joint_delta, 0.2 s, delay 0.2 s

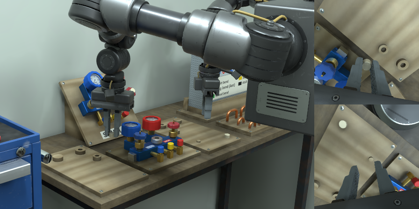R joints 104 21 -114 127 -67 -1 153, 407 -155 96, 0 0 -100, -64 77 0, 30. L joints 102 17 -118 96 -65 9 98, 538 153 86, 0 0 -100, 94 35 0, 16. Torso joints 676. Base. Camera -340 1237 595, 53 -79 -29, -82 -57 4

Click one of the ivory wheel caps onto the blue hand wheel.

R459597455570498412453500 L517462542581479494616492 B500500500
